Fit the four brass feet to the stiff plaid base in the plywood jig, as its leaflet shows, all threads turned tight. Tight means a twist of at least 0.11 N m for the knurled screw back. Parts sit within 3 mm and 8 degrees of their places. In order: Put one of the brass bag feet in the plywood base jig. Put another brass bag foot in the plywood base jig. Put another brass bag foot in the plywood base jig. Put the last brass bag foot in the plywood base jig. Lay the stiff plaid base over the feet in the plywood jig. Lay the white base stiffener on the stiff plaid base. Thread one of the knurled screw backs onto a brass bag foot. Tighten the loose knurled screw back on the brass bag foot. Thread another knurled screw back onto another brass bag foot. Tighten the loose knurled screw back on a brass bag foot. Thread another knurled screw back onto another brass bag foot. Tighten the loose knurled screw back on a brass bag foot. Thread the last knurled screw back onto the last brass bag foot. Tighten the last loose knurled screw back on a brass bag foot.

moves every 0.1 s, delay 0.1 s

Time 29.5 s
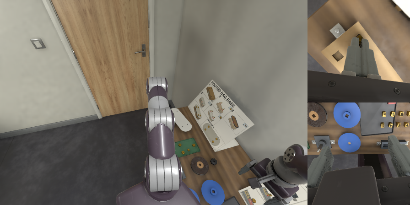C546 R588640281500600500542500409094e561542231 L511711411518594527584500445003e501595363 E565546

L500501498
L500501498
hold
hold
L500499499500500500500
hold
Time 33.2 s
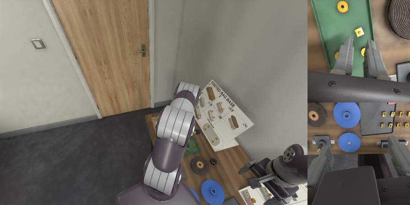C546 R587640282500600500542500409094e561542232 L552710352532595497492500400021e528587343 E565546

L503503499
L506508498
L506513497
L504515498
L502512499
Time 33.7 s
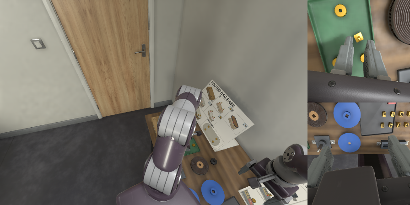C546 R587640282500600500542500409094e561542232 L555715352532595497492499400021e530592343 E565546

L501507499
hold
hold
hold
L499499499501500500479
hold
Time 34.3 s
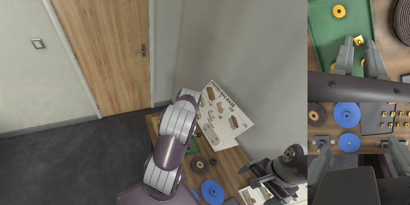C546 R587640282500600500542500409094e561542232 L555717352532595497492500400019e531594342 E565546

hold
hold
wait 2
L500494498500499500500
L500482498500496500500
L494472503500491500500
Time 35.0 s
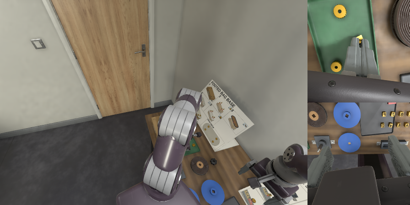C546 R587640281500600500542500409094e561542231 L555714351532595499495500400003e530591341 E565546

L482469514500484500500
L471474524499478500500
L463486533499476500500
L459496538500476501500
L457500539500476501500
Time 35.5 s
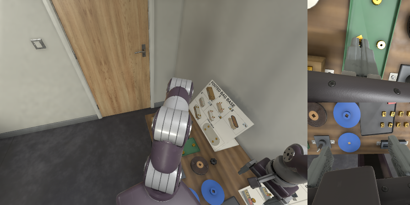C546 R587640282500600500542500409094e561542232 L540704366531595509532499405003e518582345 E565546

L457499539501475501500
L457498539501475501500
L456498540501475501500
L456499541501475501500
L456499540501475501500
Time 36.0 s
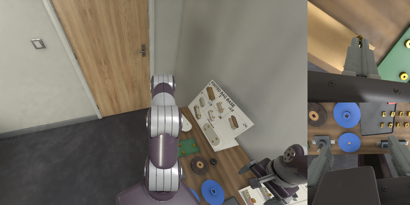C546 R588640281500600500542500409094e561542232 L517704388523595522570499429003e504583353 E565546

L457499540501475501500
L461501538501476501500
L468507530501480501500
L478510521501485500500
L489509510501490500500
